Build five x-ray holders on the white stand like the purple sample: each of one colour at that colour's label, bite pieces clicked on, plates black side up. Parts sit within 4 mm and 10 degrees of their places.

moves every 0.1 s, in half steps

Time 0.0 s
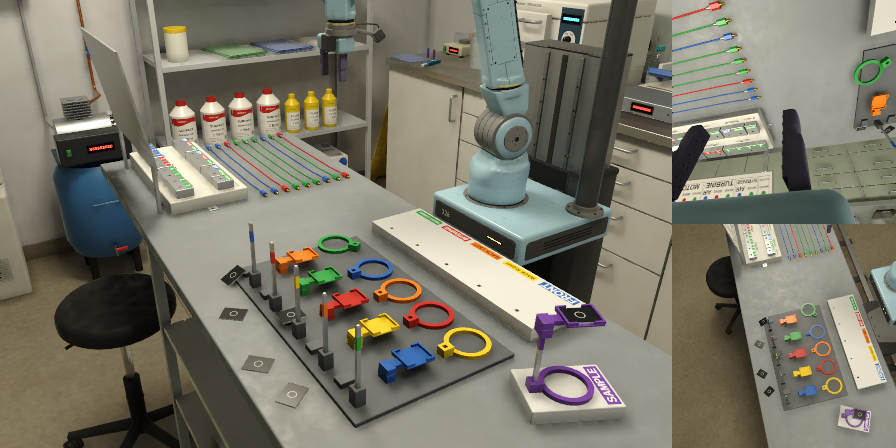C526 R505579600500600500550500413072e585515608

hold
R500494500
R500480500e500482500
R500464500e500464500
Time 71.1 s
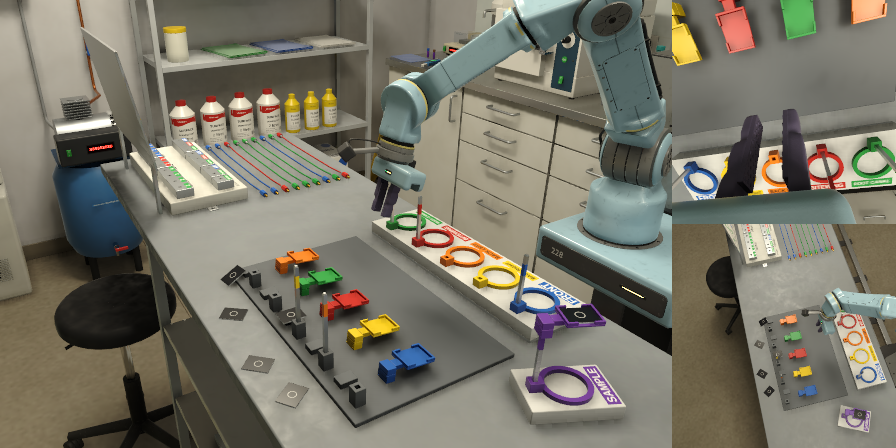C526 R518616498473595485450500587020e602525490

R411500397
R410500396
R411502397
R418502406
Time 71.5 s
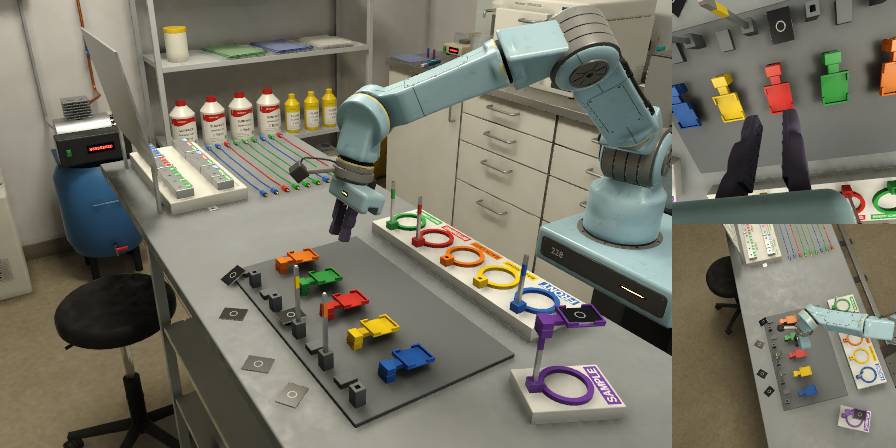C526 R499616475473595485450499587020e592541479

R425500414
R432500424
R442502435
R459500456
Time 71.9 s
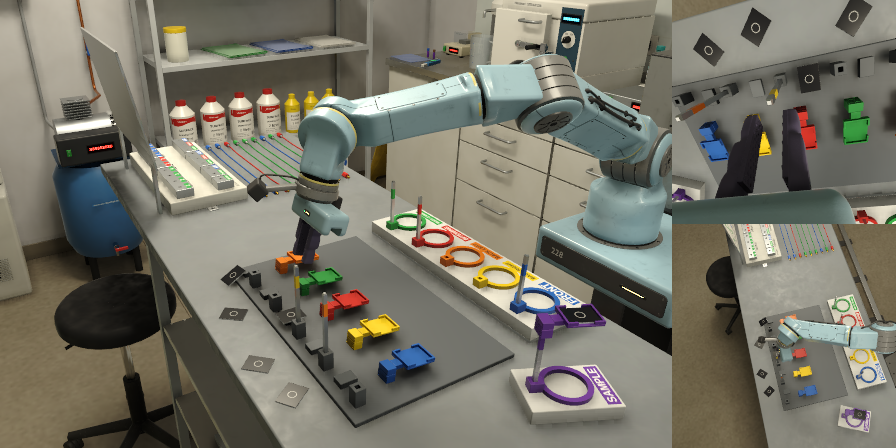C526 R485616459473595485450499587020e581558476

R478500476
R490500493
hold
hold
hold
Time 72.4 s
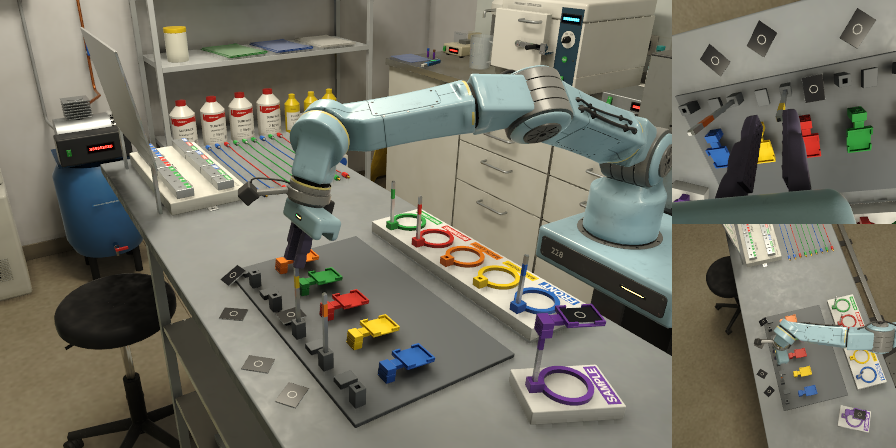C526 R483616458473595485450499587020e578562477

hold
R501512498
R501526498
R502532496
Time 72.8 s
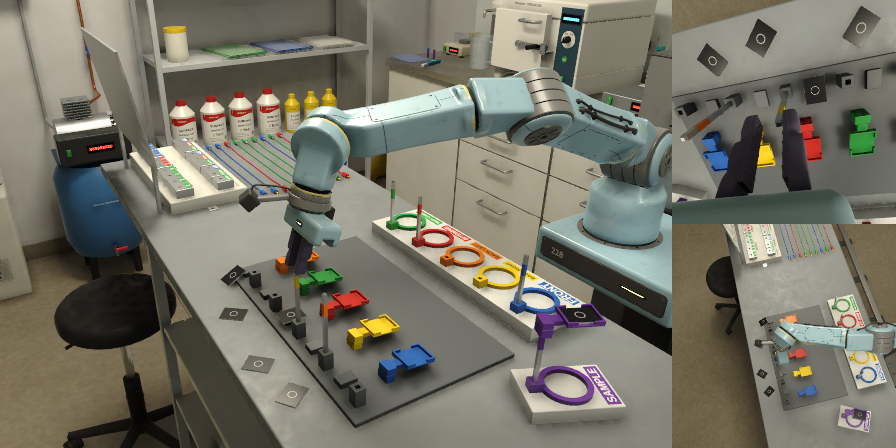C526 R483620457473595485450499587020e578562477

R501528498
R503524499
R501518498
R501510498
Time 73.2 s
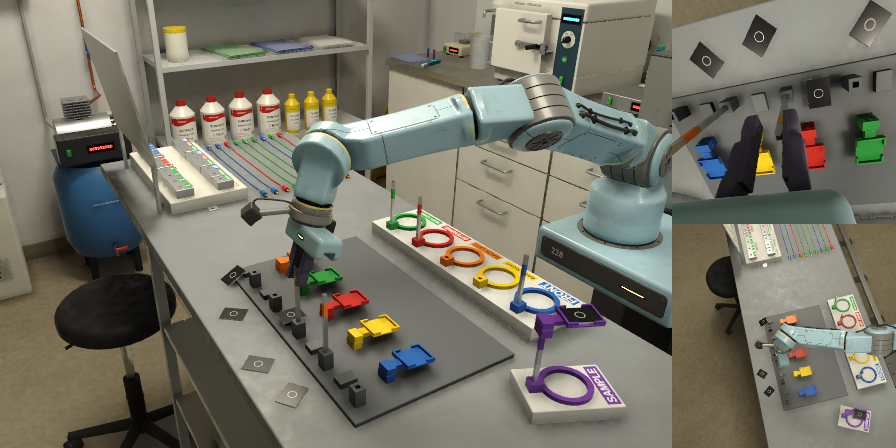C526 R484625457473595485450499587020e578564475

hold
hold
R499498502500500500480
hold
